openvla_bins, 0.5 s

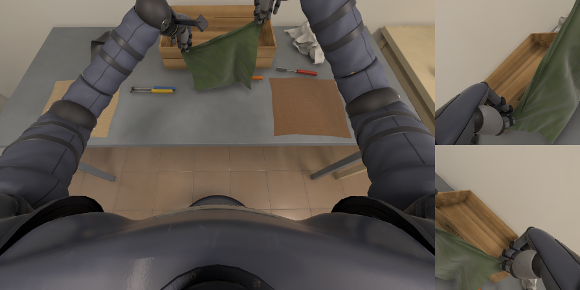R 123 -372 498, 0 18 98, -16 -97 18, 0, tips 15 41 125, 23 51 126, 4 48 126, -12 47 122, -28 49 109. L -104 -336 586, 0 26 97, -19 95 -25, 0, tips 15 -40 125, 22 -52 126, 4 -50 126, -12 -47 122, -28 -49 109. Base. Head 0 66. Camera 598, 0 -41 -91

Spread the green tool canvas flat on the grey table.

127 188 151 115 127 127 0 128 128 128 128 128 128 128 128 128 128 128 128 128 128 128 128 184 147 117 127 128 0 128 128 128 128 128 128 128 128 128 128 128 128 128 128 128 128 128 128 128 128
